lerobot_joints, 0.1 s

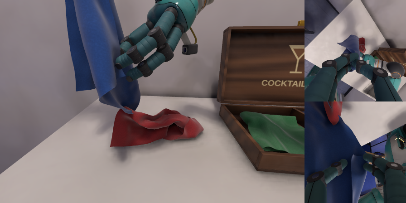R joints 85 32 -57 74 127 -83 -162, 418 74 185, -49 61 -62, -77 -63 -1, 33, tips 0 -26 146, 12 25 147, -12 25 146. L joints 116 66 -62 97 109 -98 -164, 453 143 394, 27 -16 -95, 65 -70 30, 0, tips 0 -1 144, 12 -1 145, -12 -6 149. Torso joints 481. Base. Head 6 22. Camera 200 9 213, 92 9 -37, 10 -99 0
{"right_j1.pos": 84.6, "right_j2.pos": 31.9, "right_j3.pos": -56.7, "right_j4.pos": 74.1, "right_j5.pos": 126.6, "right_j6.pos": -82.9, "right_j7.pos": -162.0, "right_grip.pos": 26, "right_thumb_x.pos": 0.0, "right_thumb_y.pos": -25.7, "right_thumb_z.pos": 145.7, "right_index_x.pos": 11.5, "right_index_y.pos": 24.7, "right_index_z.pos": 146.8, "right_middle_x.pos": -11.5, "right_middle_y.pos": 24.7, "right_middle_z.pos": 146.2, "left_j1.pos": 116.1, "left_j2.pos": 65.6, "left_j3.pos": -61.7, "left_j4.pos": 96.7, "left_j5.pos": 109.1, "left_j6.pos": -98.2, "left_j7.pos": -163.5, "left_grip.pos": 0, "left_thumb_x.pos": 0.0, "left_thumb_y.pos": -1.4, "left_thumb_z.pos": 143.5, "left_index_x.pos": 11.5, "left_index_y.pos": -0.8, "left_index_z.pos": 144.9, "left_middle_x.pos": -11.5, "left_middle_y.pos": -6.3, "left_middle_z.pos": 148.6, "t1.pos": 480.7, "forward.pos": 0.0, "left.pos": 0.0, "turn_left.pos": 0.0, "pan.pos": 5.8, "tilt.pos": 21.8}

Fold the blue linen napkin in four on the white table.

{"right_j1.pos": 84.2, "right_j2.pos": 31.4, "right_j3.pos": -56.8, "right_j4.pos": 74.7, "right_j5.pos": 126.1, "right_j6.pos": -82.1, "right_j7.pos": -161.6, "right_grip.pos": 26, "right_thumb_x.pos": 0.0, "right_thumb_y.pos": -26.0, "right_thumb_z.pos": 144.9, "right_index_x.pos": 11.5, "right_index_y.pos": 24.8, "right_index_z.pos": 146.6, "right_middle_x.pos": -11.5, "right_middle_y.pos": 25.4, "right_middle_z.pos": 146.3, "left_j1.pos": 116.1, "left_j2.pos": 65.6, "left_j3.pos": -61.7, "left_j4.pos": 96.7, "left_j5.pos": 109.1, "left_j6.pos": -98.2, "left_j7.pos": -163.6, "left_grip.pos": 0, "left_thumb_x.pos": 0.0, "left_thumb_y.pos": -21.7, "left_thumb_z.pos": 130.3, "left_index_x.pos": 11.5, "left_index_y.pos": 14.0, "left_index_z.pos": 136.9, "left_middle_x.pos": -11.5, "left_middle_y.pos": 17.3, "left_middle_z.pos": 136.1, "t1.pos": 480.7, "forward.pos": -0.1, "left.pos": 0.0, "turn_left.pos": 0.0, "pan.pos": 5.8, "tilt.pos": 21.8}
